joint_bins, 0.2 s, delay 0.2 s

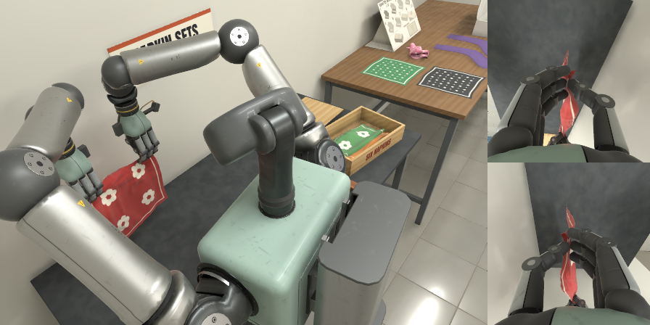R joints 142 9 -127 83 -73 54 -25, 552 -92 328, 0 0 -100, -100 2 0, 0, tips 0 -7 144, 23 7 146, 0 9 146, -23 7 145. L joints 143 11 -129 84 -72 54 -27, 556 106 328, 1 0 -100, 100 0 1, 0, tips 0 7 144, 23 -7 146, 0 -10 146, -23 -6 146. Torso joints 652. Base. Camera -172 383 934, 46 -61 -64, -83 -54 -9

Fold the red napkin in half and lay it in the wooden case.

128 129 128 129 128 128 128 0 128 128 128 128 128 128 128 128 128 128 128 128 128 128 128 128 128 128 128 1 128 128 128 128 128 128 128 128 128 128 128 128 128 128 128 128
